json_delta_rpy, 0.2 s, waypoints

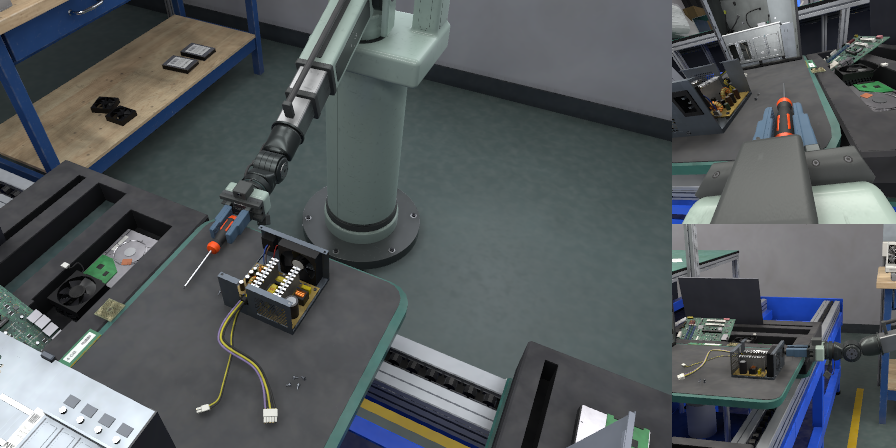R 876 79 39, 100 9 -2, 9 -100 0, 27. Camera 1458 640 855, -62 -32 -72, -46 89 -1

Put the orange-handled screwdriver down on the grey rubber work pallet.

{"arm": {"position": {"x": -0.1, "y": 0.4, "z": 0.2}, "rotation": {"roll": -0.2, "pitch": 0.5, "yaw": 0.1}, "grip": 0.64}}
